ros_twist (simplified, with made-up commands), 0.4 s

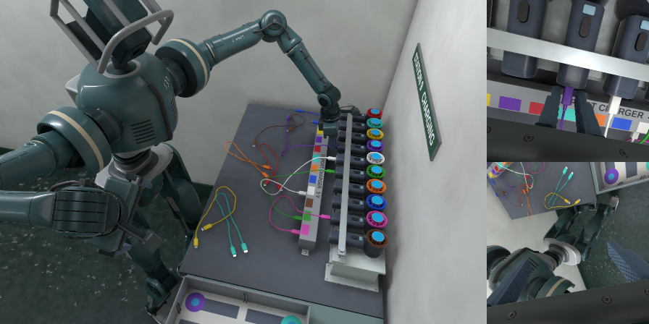R 356 -313 469, -28 52 -81, 14 -81 -57, 110. L 507 474 123, 21 6 -98, 29 -96 0, 21. Base. Camera 753 -563 1012, -38 61 -69, 85 52 -1

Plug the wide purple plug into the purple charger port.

right_twist: {linear: {x: 0.000, y: 0.000, z: 0.000}, angular: {x: 0.00, y: 0.00, z: 0.00}}
right_gripper: {position: 0.110}
left_twist: {linear: {x: -0.005, y: -0.002, z: 0.015}, angular: {x: 0.00, y: 0.00, z: 0.00}}
left_gripper: {position: 0.028}
cmd_vel: {linear: {x: 0.000, y: 0.000}, angular: {z: 0.000}}
